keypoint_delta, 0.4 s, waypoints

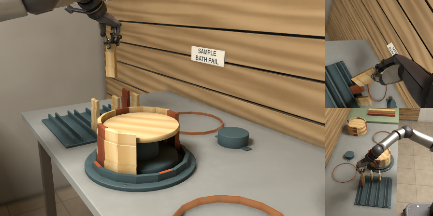R -170 124 1118, 5 100 5, 65 -7 75, 4, tips 12 31 104, 19 48 106, 5 48 105, -9 35 47. Base. Camera 380, 0 29 96, 100 0 0

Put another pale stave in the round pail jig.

R549499341502500502488500501t501511496i499494498m500496498r500500500
